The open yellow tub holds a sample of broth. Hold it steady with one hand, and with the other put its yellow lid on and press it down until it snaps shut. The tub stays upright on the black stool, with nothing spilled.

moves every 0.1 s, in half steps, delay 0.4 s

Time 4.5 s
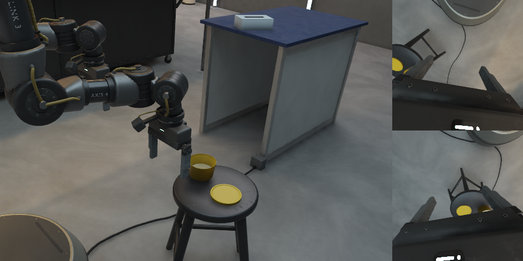C529 R490639451500600500429500571110e423580422 L427628519500600500429500571110e350576514

hold
R506496506500496496500 L513492501502502492500
R517488515500488488500 L536480503506504478500
R529478529500476477500 L565460505512508461500
R541466540500466465500 L590442506516514447500
R545458549502460459500 L598432504521526443500
R546454552503458457500 L591434502525540447500
R544454555505458458500 L573444500530552460500
R541452556507458458500 L558454501534558472500
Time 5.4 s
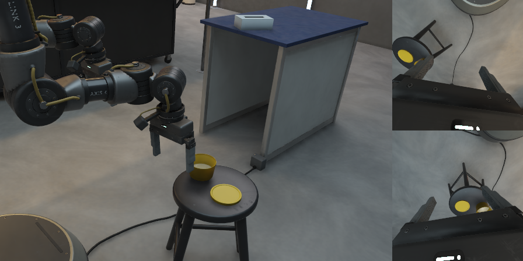C529 R494636455510599501423507563110e423580421 L436623520517598505433508573110e350576517

R537450558507458458500 L547462501539558479500
R533448558508458456500e446498530 L540464499543558484500
R530448558509456459500 L538466500543558487500
R525448558509456459500 L538466500545558488500
R522446556508456460500 L535468500547554489500
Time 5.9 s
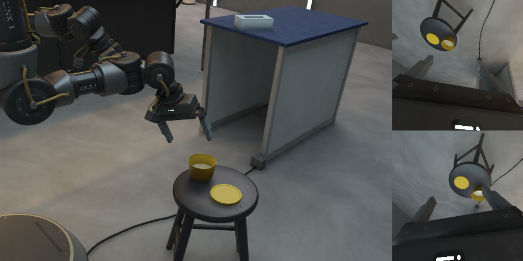C529 R504625468542590513413535534110e417580422 L455610521553584513468506595110e352572537

R516446557510454461500 L534468498550552488500
R515446556510452464500 L534468498551552489500
R510448556509450466500 L533468499553550490500
R507450554506450468500 L532468498553548490500
R502452553503448469500e562498461 L532468498555546491500e560420532
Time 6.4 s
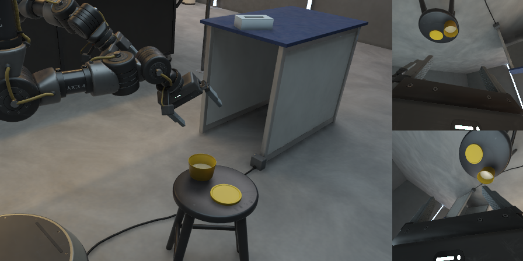C529 R511612482560571537422563506110e409580425 L464601520568572514513469594110e361560556

R500454549501446472500e574494463 L532468498556546492500
R498458546497446475500 L532468498558544493500
R498462541492446479500 L530470497558542493500
R497466538488444481500 L528468496559540492500
R502468532482444484500 L528468496561540493500
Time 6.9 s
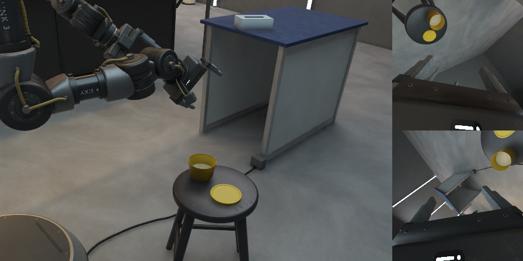C529 R513599495556552565446582482110e419580417 L472594520579559513542431559110e375543567

R503474525475446487500 L529470499563538494500
R507478519469450490500 L529470499563536494500
R514480511462454493500 L529470499564534495500e539446479
R521480501454462498500e648408523 L526472500564534495500e520472487
R528480493448470501500e651388530 L524474499566532496500e510488492
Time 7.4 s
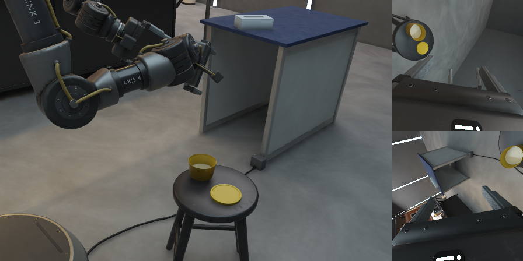C529 R512590506528553580477585452110e449573409 L480586519587547511548412495110e392520567

R533480485446482504500e637380537 L522474502561528496500e506494494
R533480480449490506500e618376542 L522476499556526497500e506494494
R533478478452498506500e606364537 L519478500553522498500e505494496
R531476477454504507500e595352537 L519478500551522496500e506496494
R533474473455510508500e582346546 L517480499551520496500e506498494
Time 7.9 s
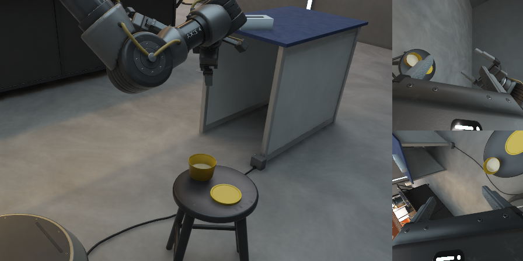C529 R516586507508576564497565424110e476557413 L486579519592539509537427443110e397513564

R531474472454514509500e562348559 L519478500553520498500e502496497
R531472469454520509500e545352572 L520478503558520498500e503498495
R529466468457524509500e525362581 L521478504558518498500e503496495
R525468471463522507500e510390575 L517482503550516498500e503498495
R518474478472518504500e501422564 L512486500538512500500e505498496
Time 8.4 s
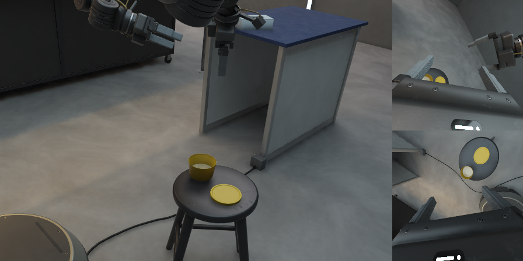C529 R524581502503595531493531405110e501524423 L490574519594533508522460411110e399511563

R510486487485510502500e497460536 L506492501522506499500
L503496499
hold
hold
hold
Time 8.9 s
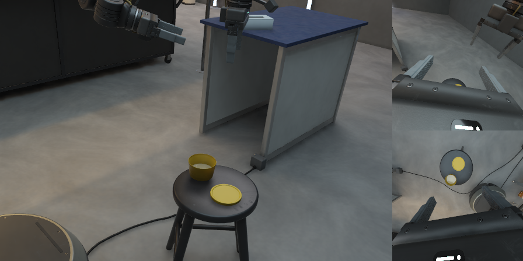C529 R530574495500600501475501403110e507495440 L495570520595529508509499400110e400511562

hold
hold
R497500501 L498500499
hold
hold
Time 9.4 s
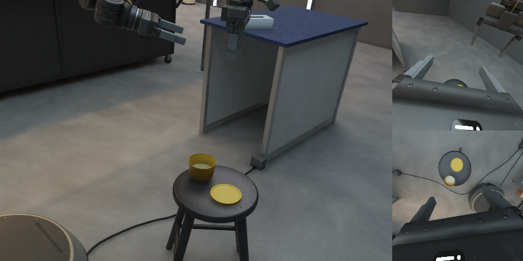C529 R530574495500600500474500403110e507493442 L495570520595529509509500400110e400510562

R499498502
hold
hold
R500500500 E491490
E471466
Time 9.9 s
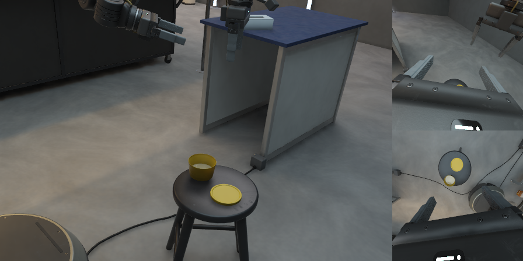C529 R530574495500600500475500403110e507493442 L495570520595529509509500400110e400510562

E448439
E436425
E443434
hold
hold
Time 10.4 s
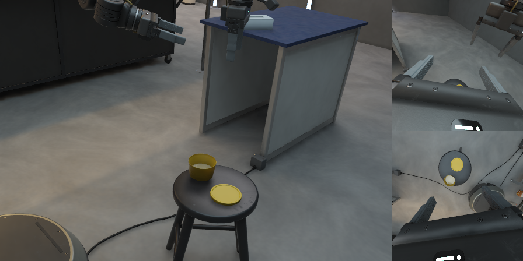C529 R530574495500600500474500403110e507493442 L495570520595529509509500400110e400510562

hold
hold
hold
hold
hold
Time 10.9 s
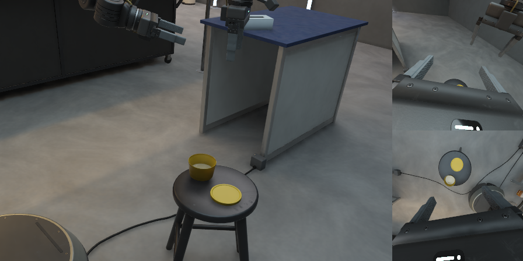C529 R530574495500600500475500403110e507493442 L495570520595529508509500400110e400510562

R500500500
R500504500 L499504502e495510505
R500512500e500512500 L499512502e497516505
R498520499e500520500 L499520502e497522503
R500526500e500526500 L500526500e500526500
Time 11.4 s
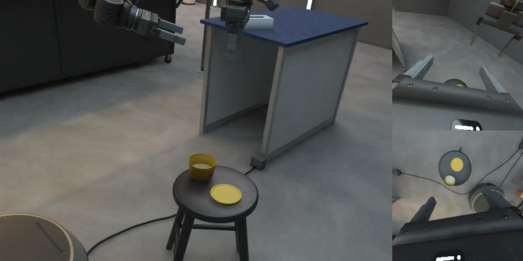C529 R530574495500600500474500403110e507493442 L495570520595529508509500400110e400510562

R500532500e500534500 L500532500e500532500
R500542500e499542502 L499542498e500540500
R500548500e500548500 L500546500e499546502
R500552500e500552500 L500554500e498552499
R500558500e499554502 L500558500e499556498
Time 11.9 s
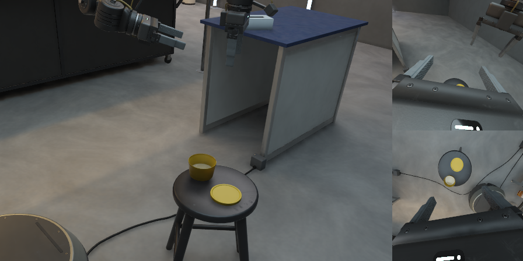C529 R530578495500600500474500403110e507496442 L495574520595529508509500400110e399514562

R500558500e499554502 L500558500e499554498
R498556499e499552502 L500554500e501552498
R500548500e500548500 L500548500e499548502
R500548500e500550500 L498550499e499548502
R500548500e500550500 L498550499e499550502
